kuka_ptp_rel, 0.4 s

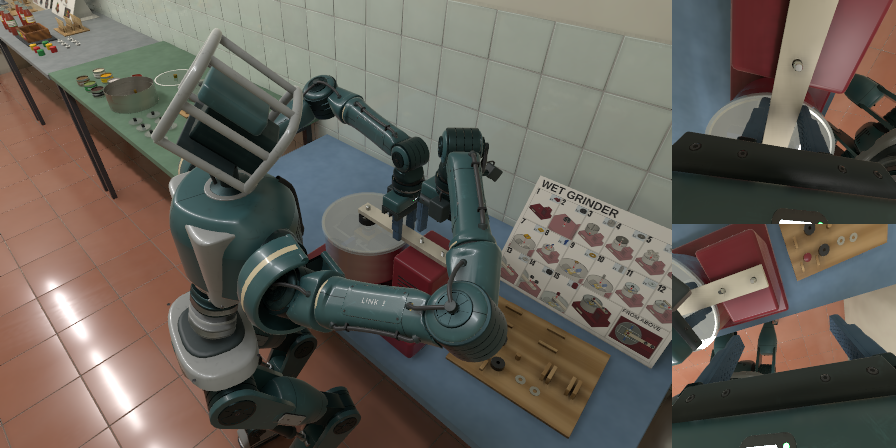R joints 132 58 -101 113 120 -104 46, 359 -251 355, 0 1 -100, 18 -98 -1, 110. L joints 113 -1 -97 86 113 -85 9, 383 -90 248, 0 1 -100, -97 -24 0, 35. Torso joints 325. Base. Camera -117 -727 952, 34 68 -65, 88 -48 -4

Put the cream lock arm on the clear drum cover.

R: PTP_REL {A1 -0.12, A2 0.04, A3 -0.08, A4 0.05, A5 -0.12, A6 0.12, A7 -0.05}
L: PTP_REL {A1 0.10, A2 -0.16, A3 -1.09, A4 0.19, A5 0.22, A6 1.12, A7 -0.13}
L: GRIP(0.0)
SET_torso({t1 0.9})
